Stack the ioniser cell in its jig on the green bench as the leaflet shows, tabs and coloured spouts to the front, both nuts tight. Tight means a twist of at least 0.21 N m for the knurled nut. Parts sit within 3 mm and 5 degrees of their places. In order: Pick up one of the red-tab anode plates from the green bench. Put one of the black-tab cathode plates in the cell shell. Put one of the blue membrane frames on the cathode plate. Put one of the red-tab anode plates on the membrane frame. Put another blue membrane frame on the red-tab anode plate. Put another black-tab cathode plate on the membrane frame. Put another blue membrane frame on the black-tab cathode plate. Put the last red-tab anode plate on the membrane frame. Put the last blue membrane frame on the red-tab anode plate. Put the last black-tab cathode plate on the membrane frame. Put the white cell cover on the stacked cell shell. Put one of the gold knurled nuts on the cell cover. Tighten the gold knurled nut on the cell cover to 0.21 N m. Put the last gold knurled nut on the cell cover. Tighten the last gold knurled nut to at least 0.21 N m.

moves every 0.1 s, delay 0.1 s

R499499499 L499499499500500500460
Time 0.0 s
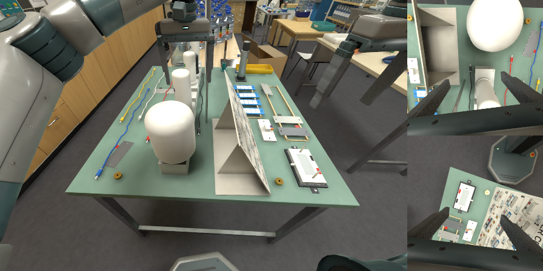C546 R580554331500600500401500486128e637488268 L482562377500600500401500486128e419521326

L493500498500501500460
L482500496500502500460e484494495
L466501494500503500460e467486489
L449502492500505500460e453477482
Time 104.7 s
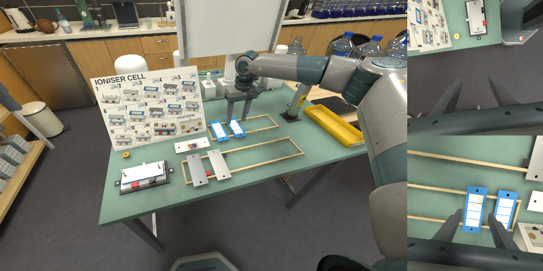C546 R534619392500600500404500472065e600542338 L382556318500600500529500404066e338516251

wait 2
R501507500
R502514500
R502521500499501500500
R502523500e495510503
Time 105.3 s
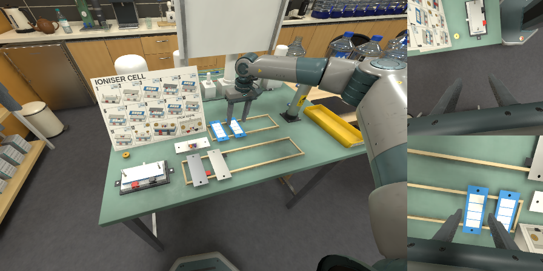C546 R534622392500600500404500472065e600544338 L382555318500600500529500404066e338516251

R502520500
R501515499500500500500
R501509499
hold
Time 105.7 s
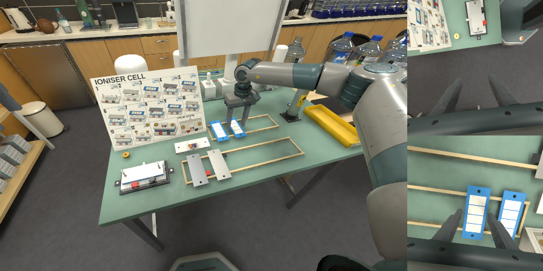C546 R534627392500600500404500472065e599546338 L382555318500600500529500404066e338516251

hold
hold
hold
R501500499500500500479
hold
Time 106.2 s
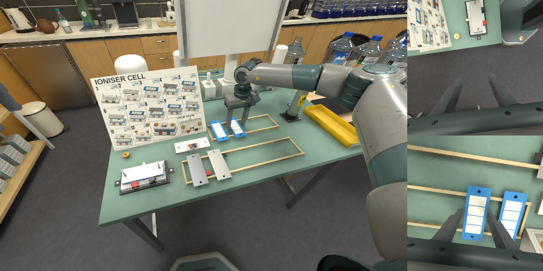C546 R534628392500600500404500472063e599546338 L382555318500600500529500404066e338516251

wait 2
R500498499
R500489499500501500500
R500478498500504500500
R496463496500510500500
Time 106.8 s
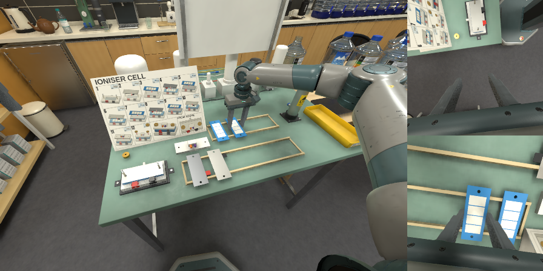C546 R534627392500600500404500473055e599545338 L382555318500600500529500404066e338516251

R491453492500517500500
R481452485500522500500
R471458478500525500500
R459469470500525500500
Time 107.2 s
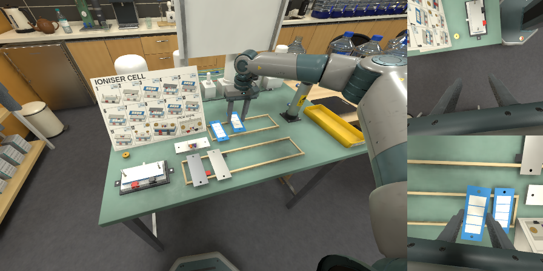C546 R531614390500600500401500489055e598538338 L382555318500600500529500404066e338516251

R450480464500526500500e475483508
R444489459499526500500e469486510
R440494456499526500500
R438496455500526501500
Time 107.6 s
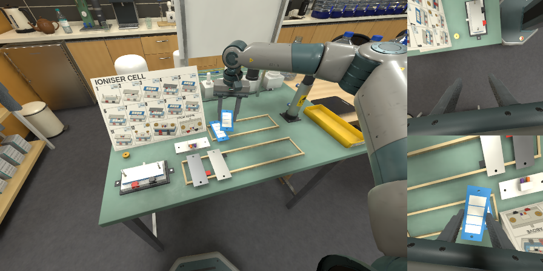C546 R516608380501600500401501516055e590534341 L382556318500600500529500404066e338516251

R437498453500526501500
R438498453500526501500
R438498453499525501500e452490509
R438497454499525501500e447490508
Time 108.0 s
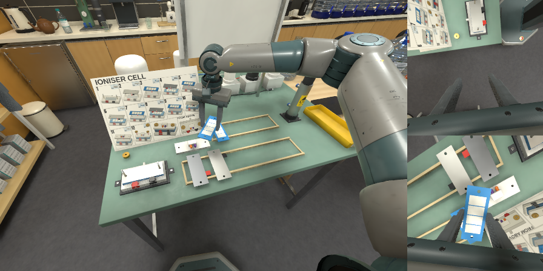C546 R497608366500600500409500542055e577531344 L382556318500600500529500404066e338516251

R437497454500525501500
R438498454500526500500
R437498453500526500500
R437498454500526501500
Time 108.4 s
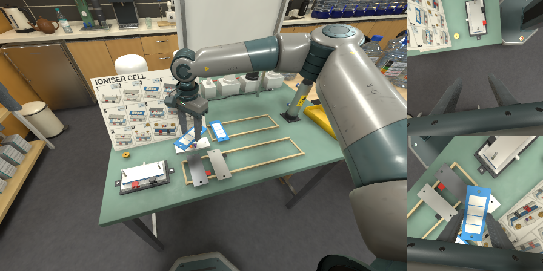C546 R478607352500600500424500565055e560527345 L382556318500600500529500404066e338516251

R437498454500526501500
R438498454500526501500e435491493
R439498454500526501500
R441499456500526501500
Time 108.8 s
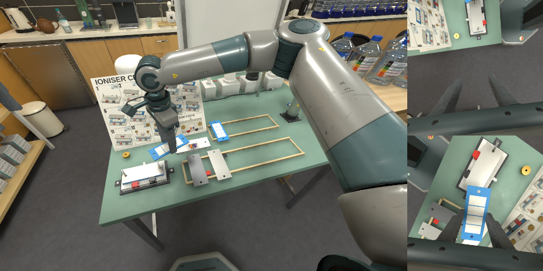C546 R461607340500600500441500581055e545526344 L382556318500600500529500404066e339516251

R446502460500525501500
R458506468500521501500
R470510477500515501500
R483509486500509501500
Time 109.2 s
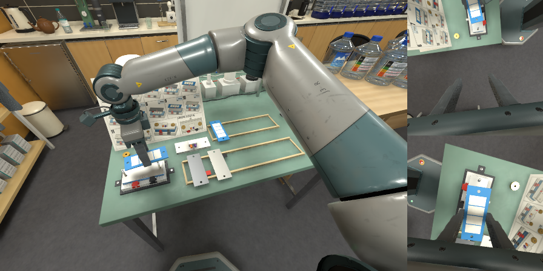C545 R443608327500600500466500594055e525524340 L382556318500600500529500404066e339516251

hold
hold
hold
hold
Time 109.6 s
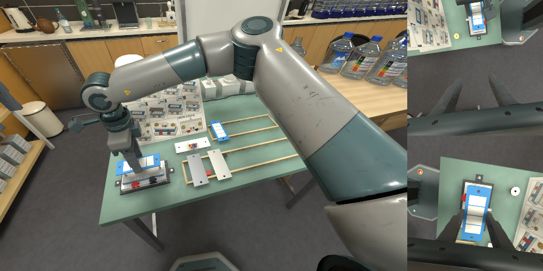C546 R440610325499600500472500596055e523525339 L383555318500600500529500404066e339516251

hold
R501501499
R502503499
R502505499
R502506499
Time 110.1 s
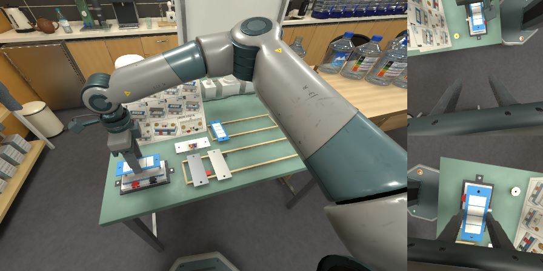C545 R440611324500600500472500596055e523525340 L382555318500600500529500404066e339516251

R501507499
R501507499500500499500
R501507500497500499500
R501506500493500498500
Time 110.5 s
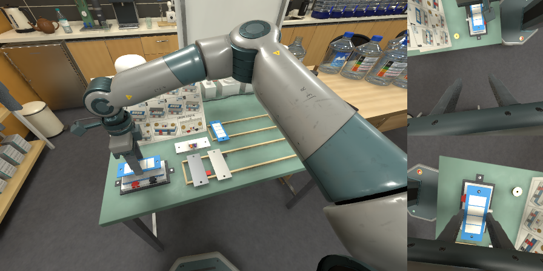C546 R440613324500600500472500596055e522526340 L382555318500600500529500404066e339516251

R501505501491500498500
R501505502490501497500
R501505501
R500506500
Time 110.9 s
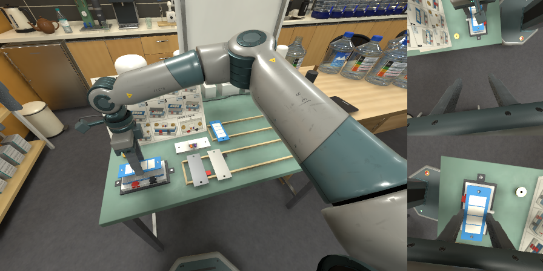C546 R440615325503599489472511595055e521532341 L382555318500600500529500404066e339516251

R500507500
R501507500502500501500
R501507500504500501500
R501508499506500502500
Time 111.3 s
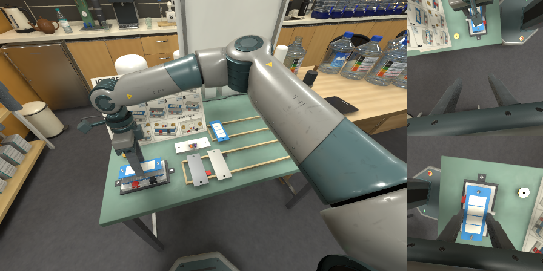C545 R440617325503599490472511595055e521533341 L382555318500600500529500404066e339516251

R501506499507500502500
R501505498508500502500
R502505498508500502500
R501506498
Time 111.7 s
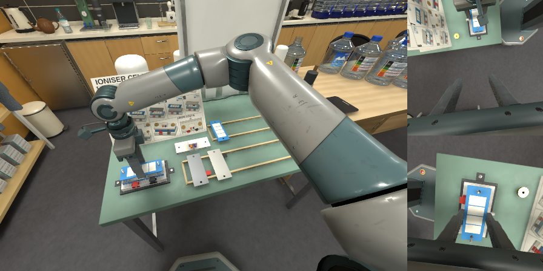C545 R440619325501600497472503596055e521531340 L382556318500600500529500404066e339516251

R502506498
R501506499
R501506499
R501505499
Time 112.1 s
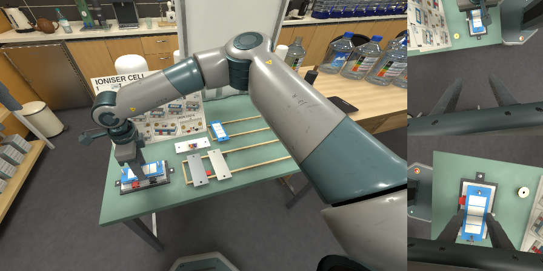C545 R440621325501600500472500596055e521532340 L382555318500600500529500404066e339516251

hold
hold
hold
R501500499500500500510
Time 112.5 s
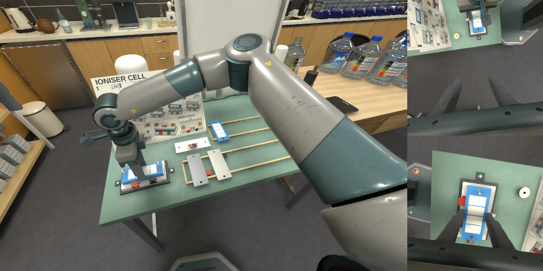C545 R440622325500600500472500596055e521532341 L382555318500600500529500404066e339516251

hold
hold
hold
R501494499500499500500
R502485499500496500500
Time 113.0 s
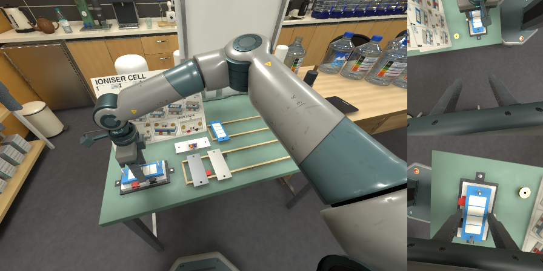C546 R440622325500600500472500596065e521532341 L382555318500600500529500404066e339516251

R506474503500487500500
R515465509500472500500
R528466518500458500500e532485506
R542476527500449500500e547495511
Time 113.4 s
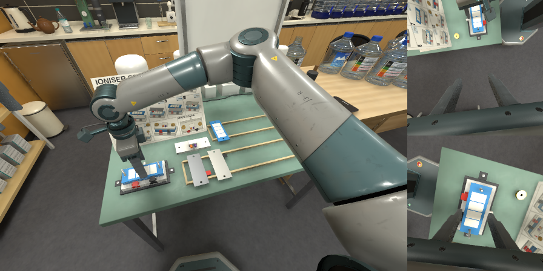C545 R443614327500600500452500587065e525528341 L383556318500600500529500404066e339516251

R554489532500446500500e556503513
R564500530500445500500e563510513
R569507521500445500500
R573510508500446499500
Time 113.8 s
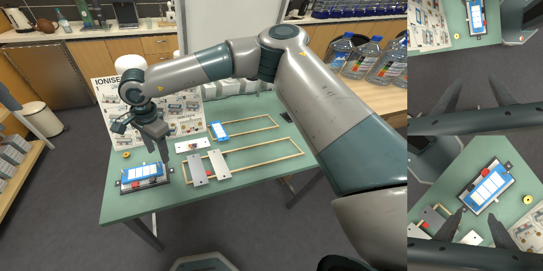C546 R460612336499600500412500548065e544529345 L382556318500600500529500404066e339516251

R572511496500446499500
R569512487500447499500
R560513483500452499500
R547515485500463499500
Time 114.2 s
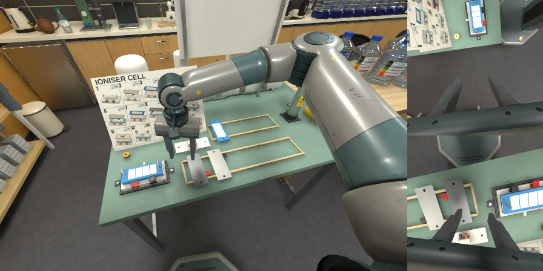C546 R481616334500600500400500494065e564533346 L382555318500600500529500404066e338516251

R531513489500475499500
R517509493
hold
hold
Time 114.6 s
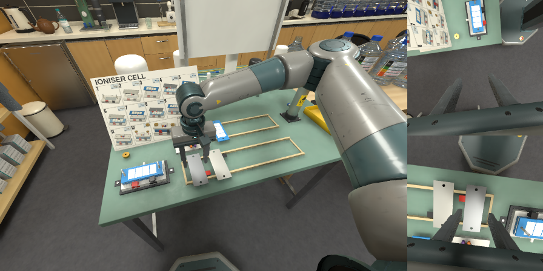C546 R488619332500600500404500473065e570536346 L382555318500600500529500404066e338516251

R502500499500499500500
hold
hold
hold
R502507500e501503501
